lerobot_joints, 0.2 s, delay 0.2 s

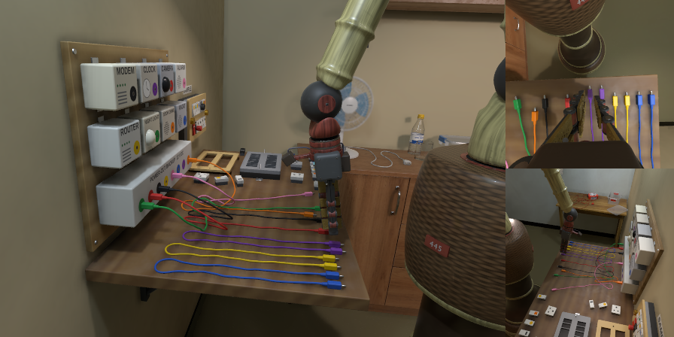R joints 16 15 41 103 2 32 -169, 416 -107 58, -19 7 -98, 48 88 -3, 18. Torso joints 316. Base. Camera 859 451 405, -38 -87 -31, -92 38 4
{"j1.pos": 16.2, "j2.pos": 14.8, "j3.pos": 41.1, "j4.pos": 103.4, "j5.pos": 1.6, "j6.pos": 31.9, "j7.pos": -168.7, "grip.pos": 13, "t1.pos": 316.4, "forward.pos": 0.0, "left.pos": 0.0, "turn_left.pos": 0.0}

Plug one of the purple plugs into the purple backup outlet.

{"j1.pos": 16.3, "j2.pos": 16.9, "j3.pos": 41.4, "j4.pos": 101.7, "j5.pos": 1.6, "j6.pos": 31.2, "j7.pos": -168.8, "grip.pos": 13, "t1.pos": 316.4, "forward.pos": 0.0, "left.pos": 0.0, "turn_left.pos": 0.0}
